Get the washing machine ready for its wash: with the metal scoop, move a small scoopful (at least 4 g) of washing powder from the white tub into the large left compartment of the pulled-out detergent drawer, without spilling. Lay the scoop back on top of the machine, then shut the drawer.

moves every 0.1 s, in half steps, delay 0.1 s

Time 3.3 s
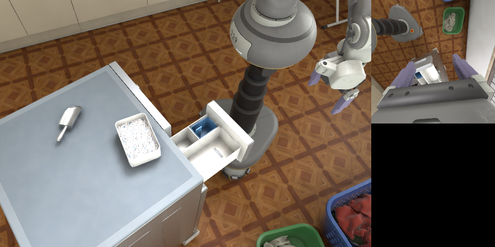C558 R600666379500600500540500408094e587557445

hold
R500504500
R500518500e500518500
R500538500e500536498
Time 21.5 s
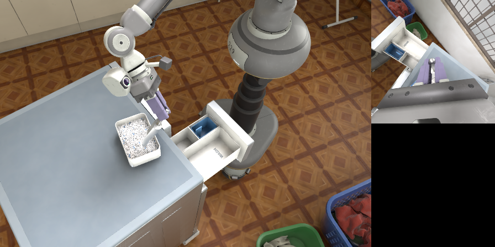C558 R491677367549576457483460410014e521604446

hold
hold
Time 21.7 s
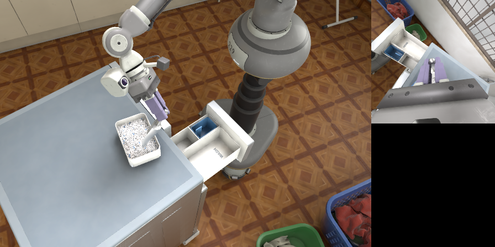C558 R491677366549575456481460410014e520605447

hold
R498520500502500498500
R496542499503500493500
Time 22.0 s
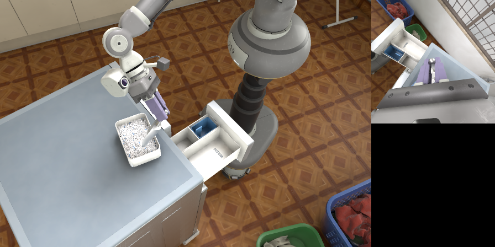C558 R491678366549575456481460410014e520605447

R493560497
R493560497
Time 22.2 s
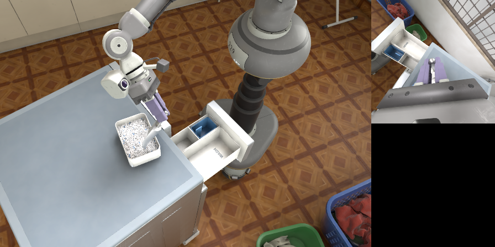C558 R491680366550575457481461410014e519607446

R496556499
R497550503499500504500
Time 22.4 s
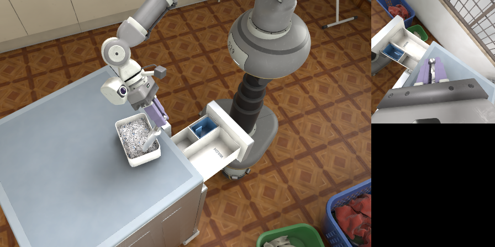C558 R490686366552574457480462410014e517611445

R490542512499500506500
R485532526500498508500
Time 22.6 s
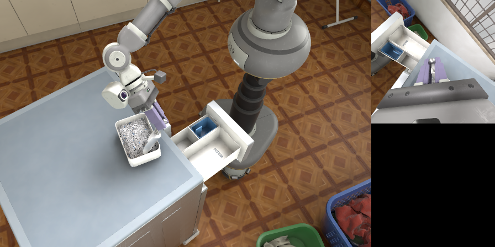C558 R490690366551574457480461410014e516613444

R480520537500496510500
R477512544500496510500
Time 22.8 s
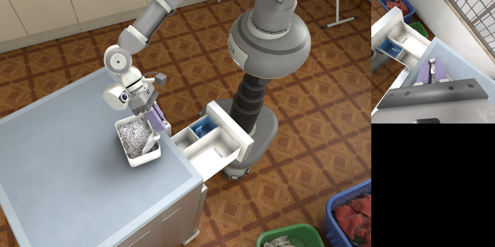C558 R489693367550575457482460410014e516614445

R477508546503494512500
R479508546503492514500
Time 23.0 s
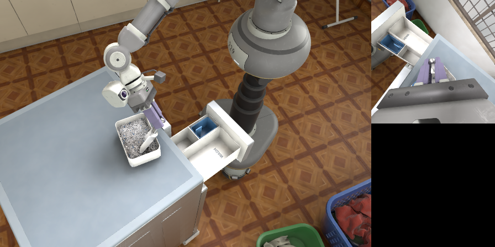C558 R487694371548576457484459410014e515613447

R488508538509486521500
R498508527512480526500
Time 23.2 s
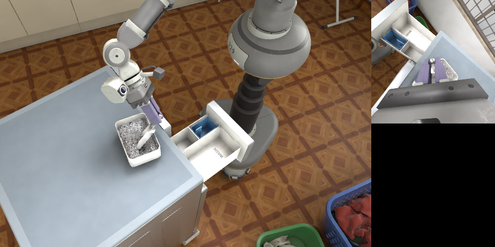C558 R485695375546578458488459410014e515611448

R508506519518474533500
R513508513520470536500
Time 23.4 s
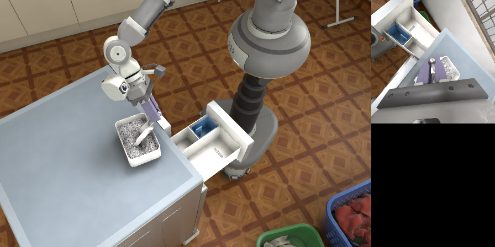C558 R484696377543582463495461408014e516609448

R513508511521470538500
R515508511517472539500
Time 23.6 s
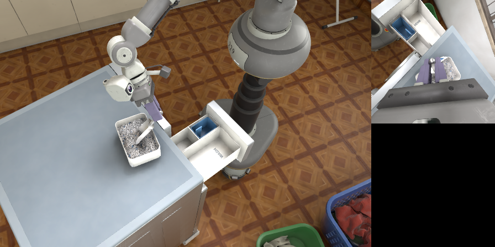C558 R485697379537588471506466406014e520606446

R517512511512478544500
R519514512507484548500
